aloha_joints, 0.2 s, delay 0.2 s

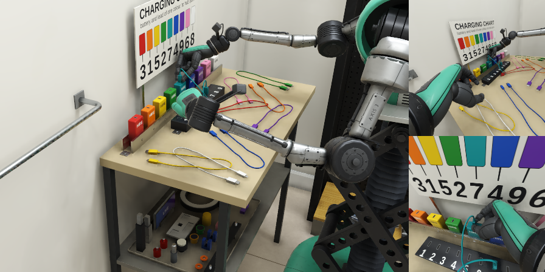R joints 48 12 -36 60 49 -41 30, 673 -18 104, 8 63 -77, 100 -3 8, 0, tips 15 40 124, 16 61 127, 7 45 62, -10 43 56, -22 42 51. L joints 7 29 22 96 90 -82 -36, 457 303 164, 7 -61 -79, -79 45 -42, 14, tips 15 -26 125, 15 -67 125, 6 -44 75, -10 -40 66, -22 -39 59. Torso joints 309. Base. Camera 1 1328 744, 34 -80 -50, -91 -42 4
[0.126, 0.513, 0.382, 1.674, 1.571, -1.425, -0.624, 0.14, 0.015, -0.026, 0.125, 0.015, -0.067, 0.125, 0.006, -0.044, 0.075, -0.010, -0.040, 0.066, -0.022, -0.039, 0.059, 0.834, 0.209, -0.624, 1.052, 0.849, -0.710, 0.519, 0.00, 0.015, 0.040, 0.124, 0.016, 0.061, 0.127, 0.007, 0.045, 0.062, -0.010, 0.043, 0.056, -0.022, 0.042, 0.051, 0.309, 0.000, 0.000, 0.000]

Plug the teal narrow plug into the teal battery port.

[0.132, 0.514, 0.377, 1.667, 1.570, -1.424, -0.624, 0.15, 0.015, -0.026, 0.124, 0.015, -0.067, 0.125, 0.006, -0.043, 0.074, -0.010, -0.040, 0.066, -0.021, -0.039, 0.059, 0.837, 0.200, -0.628, 1.016, 0.861, -0.705, 0.498, 0.00, 0.018, 0.075, 0.104, 0.025, 0.015, 0.100, 0.007, 0.045, 0.062, -0.010, 0.043, 0.055, -0.021, 0.042, 0.051, 0.309, 0.000, 0.000, 0.001]
